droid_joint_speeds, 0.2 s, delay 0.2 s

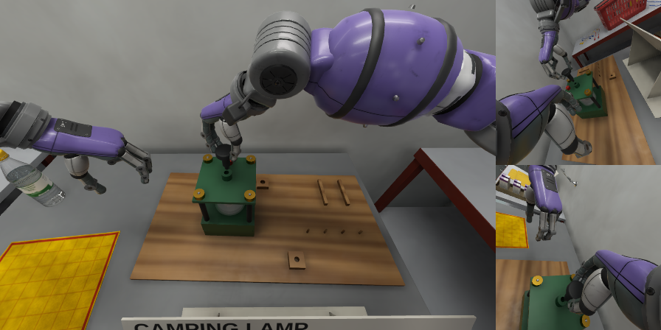R joints 118 29 -83 112 72 -66 37, 475 51 1011, 0 0 -100, 64 77 -1, 32, tips 15 21 124, 24 68 126, 6 68 125, -10 43 56. L joints 86 82 -52 123 107 -64 -29, 405 241 993, 0 0 -100, -42 91 0, 61, tips 15 -9 124, 24 -84 125, 7 -85 125, -10 -40 66. Torso joints 407. Base. Head 0 47. Camera 174 0 1287, 68 0 -73, 0 -100 0

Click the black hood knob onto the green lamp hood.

[0.00, 0.00, 0.00, -0.01, 0.00, 0.00, -0.01, 0.82, 0.000, 0.000, 0.000, 0.000, 0.000, 0.000, 0.000, 0.000, 0.000, 0.000, 0.000, 0.000, 0.00, -0.01, 0.00, 0.00, -0.01, 0.00, 0.01, 0.37, 0.000, 0.000, 0.000, 0.000, 0.000, 0.000, 0.000, 0.000, 0.000, 0.000, 0.000, 0.000, 0.000, 0.000, 0.000, 0.00, 0.00, 0.00]
